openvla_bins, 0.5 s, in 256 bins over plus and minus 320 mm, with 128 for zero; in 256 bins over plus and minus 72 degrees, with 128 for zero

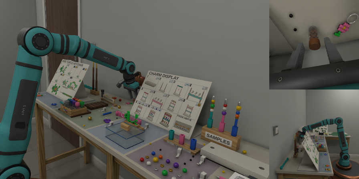R -4 58 1340, 20 87 45, -68 -20 70, 44. Base. Camera 1233, 5 -97 -23

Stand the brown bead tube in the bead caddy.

128 130 128 128 128 128 10 128 128 128
